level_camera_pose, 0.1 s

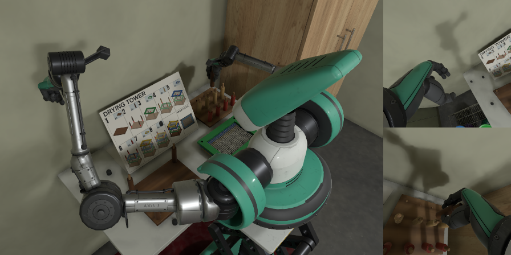R 121 967 1301, -2 100 1, -47 -2 88, 14, tips 15 31 124, 24 59 125, 6 61 125, -10 41 57, -21 40 52. L -324 591 662, 0 100 -1, 70 0 -71, 48, tips 15 -16 124, 24 -78 125, 7 -78 125, -10 -40 66, -22 -39 60. Base. Camera 1139, 1 71 70, 100 -2 0
R530742575498600501453498588014t500500500i500500500m500500500r500500500l500500500 L419648415500600499570500429048t500500500i500500500m500500500r500500500l500500500 B500500500

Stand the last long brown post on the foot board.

R529739562499600500446499584000t502514495i498493498m500493497r499501499
